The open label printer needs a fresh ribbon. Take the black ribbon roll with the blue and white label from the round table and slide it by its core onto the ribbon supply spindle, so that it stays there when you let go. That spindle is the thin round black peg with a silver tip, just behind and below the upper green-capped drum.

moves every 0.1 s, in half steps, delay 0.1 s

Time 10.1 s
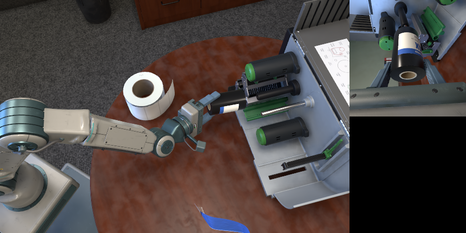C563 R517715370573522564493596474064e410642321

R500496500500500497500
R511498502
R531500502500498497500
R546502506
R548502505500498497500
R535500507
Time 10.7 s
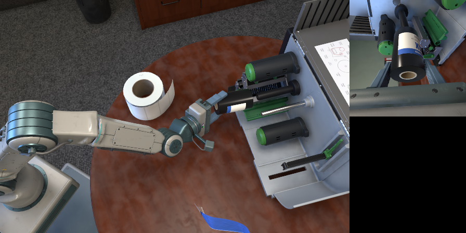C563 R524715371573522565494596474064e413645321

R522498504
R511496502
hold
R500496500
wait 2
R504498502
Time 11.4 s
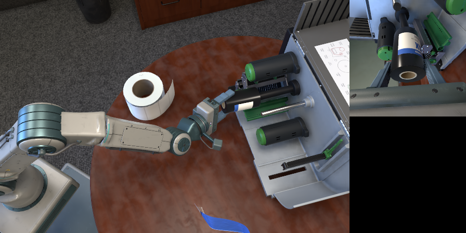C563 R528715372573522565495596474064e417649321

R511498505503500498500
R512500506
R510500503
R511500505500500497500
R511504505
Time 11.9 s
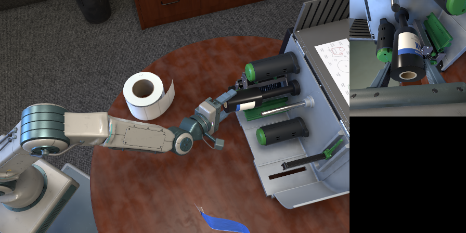C563 R530716372573521565495597475064e418650321

R508508504503500490500
R507510503504500485500
R506508501
R503502500501498494500
hold
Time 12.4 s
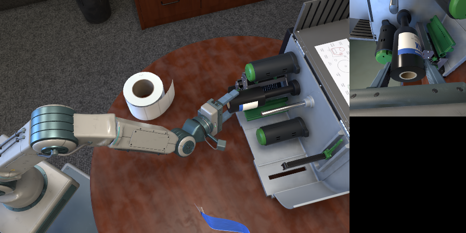C563 R532718373575514565502597477064e422654322

hold
hold
R512500503501500494500
R529502509503500490500
R551502512503500490500
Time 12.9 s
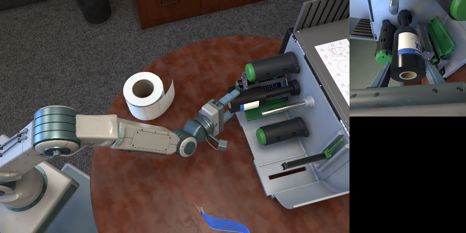C563 R534718374575512565504597477064e423655322

R563498516
R570496518
R567496518
R559496517
R552498514
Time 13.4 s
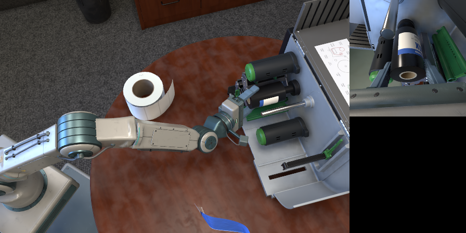C563 R550719377575511565506597477064e431666325

R540498511
R527498507
hold
hold
hold
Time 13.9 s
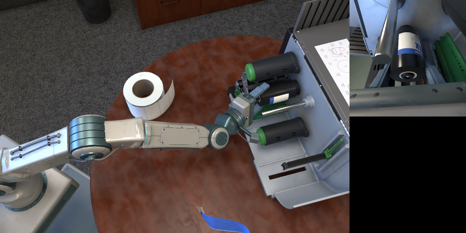C563 R556719379575511566506597477064e435674326

R508498504500500497510
R508498504500500497507
hold
hold
hold
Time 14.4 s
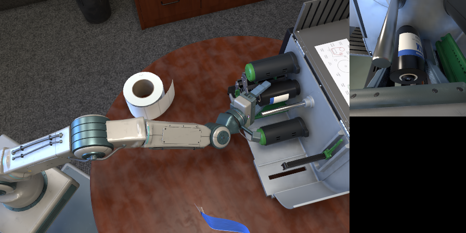C563 R558718380575510566507597477071e436675327

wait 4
R499500498
hold
hold
hold
R485500496
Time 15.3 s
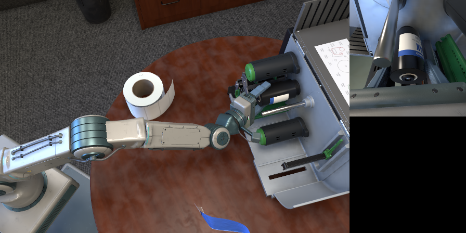C563 R557718379575510566507597478071e436674326

R467500492
R444498484
R428500483
R416500479
R413500479
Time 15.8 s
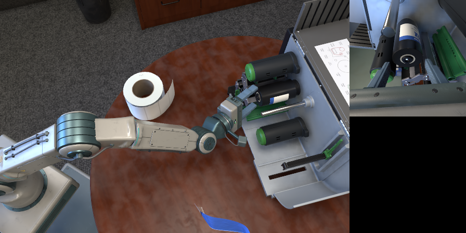C563 R545718376575509565507597478071e431666325

R424502481
R441502486
R468502493
hold
R500500500
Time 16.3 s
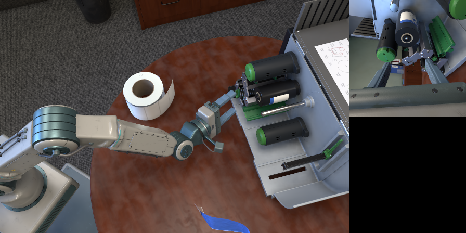C563 R531719373575509565507597478071e422654323

hold
hold
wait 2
R500500503
hold
hold
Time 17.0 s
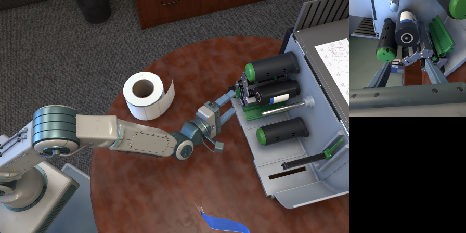C563 R531719373575510565507597478071e422654323

hold
hold
hold
hold
hold
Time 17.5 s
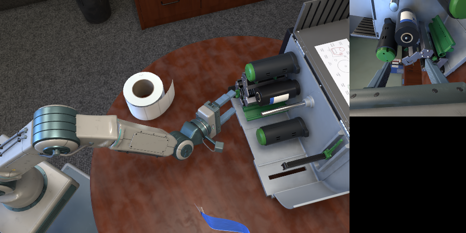C563 R531719373575510565507597478071e422654323

hold
hold
hold
hold
hold
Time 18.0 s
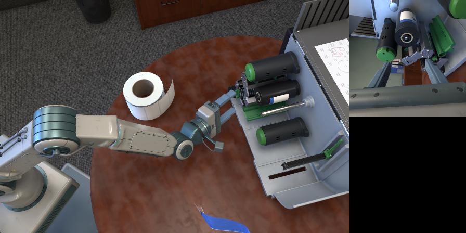C563 R531719373575510565507597478071e422654323

done
